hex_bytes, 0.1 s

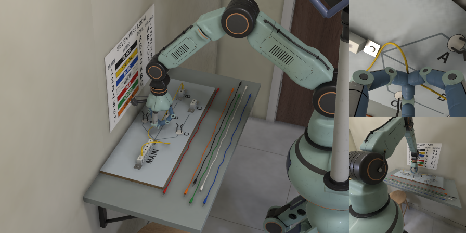R -36 1209 1523, 1 100 0, 33 0 94, 0, tips 0 -7 134, 7 4 134, -6 4 134. Base. Camera 1254, 1 61 79, 100 -2 0

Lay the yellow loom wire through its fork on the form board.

80481385F800800800FFF800800800800800800800800800800800800
